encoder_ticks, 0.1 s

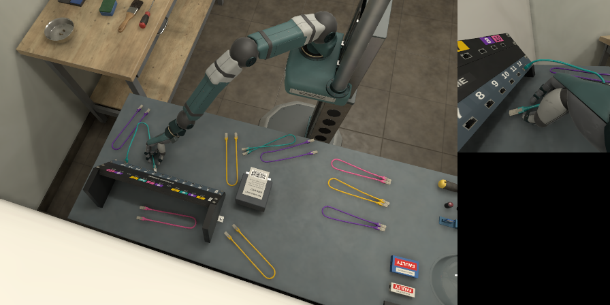R joints -46 72 65 -14 62, 588 600 855, -2 74 -67, 100 2 -1, 13, tips 15 27 125, 15 67 126, 7 44 69. Torso joints 667. Base. Camera 84 935 2090, 16 -35 -93, -95 -30 -5
1525,2867,2788,1887,2754,13,15,27,125,15,67,126,7,44,69,667,0,0,2048

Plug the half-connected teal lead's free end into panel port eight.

1525,2866,2788,1888,2754,12,16,28,125,15,66,126,6,44,74,667,0,0,2048
